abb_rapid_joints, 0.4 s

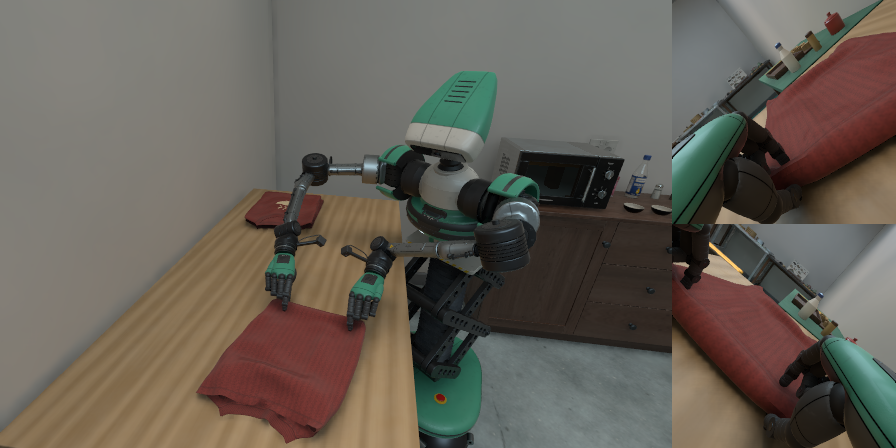R joints 103 47 -108 92 118 -12 -32, 635 -69 826, 26 33 -91, 57 71 42, 20, tips 15 23 124, 15 71 125, 7 44 74, -10 40 66, -22 39 60. L joints 111 26 -118 117 33 -101 126, 539 98 824, 38 20 -90, -80 -43 -43, 11, tips 15 -28 124, 15 -66 125, 6 -43 69, -10 -41 61, -21 -40 56. Torso joints 163. Base. Camera 1044 616 1434, -58 -70 -42, -78 62 4
T_ROB_R: MoveAbsJ [102.8,47.0,-107.7,91.8,118.2,-11.7,-31.7], vmax, fine, tool0;
T_ROB_R: g_MoveTo 20.0;
T_ROB_R: Set_thumb [15.0,22.6,124.5];
T_ROB_R: Set_index [15.0,71.3,125.3];
T_ROB_R: Set_middle [6.5,43.8,74.0];
T_ROB_R: Set_ring [-10.2,40.0,66.0];
T_ROB_R: Set_little [-21.7,39.2,59.7];
T_ROB_L: MoveAbsJ [111.1,25.6,-117.8,117.0,32.8,-101.2,125.9], vmax, fine, tool0;
T_ROB_L: g_MoveTo 11.1;
T_ROB_L: Set_thumb [15.1,-28.4,123.8];
T_ROB_L: Set_index [15.4,-65.8,124.7];
T_ROB_L: Set_middle [6.4,-43.4,69.1];
T_ROB_L: Set_ring [-9.6,-41.1,61.4];
T_ROB_L: Set_little [-21.5,-39.8,55.7];
Set_torso [163.5];
Set_base [0.0,0.0,0.0];

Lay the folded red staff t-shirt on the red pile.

T_ROB_R: MoveAbsJ [95.2,48.5,-99.6,91.6,120.7,-11.2,-38.9], vmax, fine, tool0;
T_ROB_R: g_MoveTo 0.0;
T_ROB_R: Set_thumb [16.7,43.1,119.9];
T_ROB_R: Set_index [17.1,52.5,120.6];
T_ROB_R: Set_middle [6.6,43.8,69.3];
T_ROB_R: Set_ring [-10.1,40.5,61.4];
T_ROB_R: Set_little [-20.6,40.2,56.4];
T_ROB_L: MoveAbsJ [110.6,23.9,-119.3,116.8,30.1,-103.7,127.5], vmax, fine, tool0;
T_ROB_L: g_MoveTo 0.0;
T_ROB_L: Set_thumb [16.0,-41.0,120.8];
T_ROB_L: Set_index [16.5,-55.0,122.3];
T_ROB_L: Set_middle [6.4,-43.1,70.0];
T_ROB_L: Set_ring [-9.6,-40.1,61.8];
T_ROB_L: Set_little [-20.5,-40.2,56.3];
